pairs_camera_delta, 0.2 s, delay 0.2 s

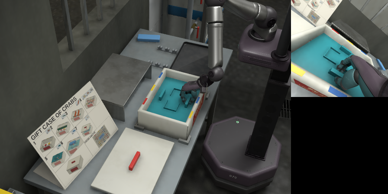R 219 23 1922, -3 76 65, -92 -28 28, 9, tips 15 33 124, 24 57 125, 6 58 125, -10 43 56, -22 42 51. Base. Camera 1429, 0 -73 -69

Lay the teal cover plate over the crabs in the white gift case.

position x=+0 y=-8 z=-6 rotation rx=+0.0 ry=+0.1 rz=-0.1 grip=+9 thumb thumb_x=+0 thumb_y=-6 thumb_z=+0 index index_x=+1 index_y=+6 index_z=+0 middle middle_x=+0 middle_y=+6 middle_z=+0 ring ring_x=+0 ring_y=+0 ring_z=+0 little little_x=+1 little_y=-1 little_z=+0 | base forward=+0 left=+0 turn_left=+0.0
